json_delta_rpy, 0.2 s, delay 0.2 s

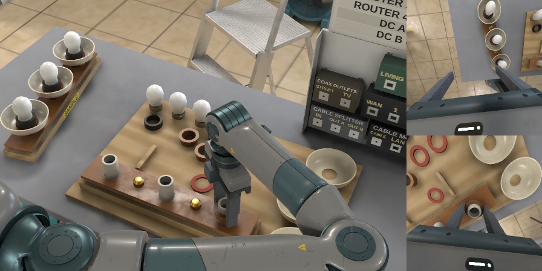R 450 -343 941, -1 0 -100, -67 -74 0, 53. L 564 409 1205, 0 0 -100, 0 -100 0, 128. Base. Camera -264 -633 1917, 65 31 -70, 43 -90 -1

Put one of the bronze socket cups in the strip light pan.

{"right": {"position": {"x": 0.4, "y": 0.2, "z": -2.6}, "grip": 0.31}}
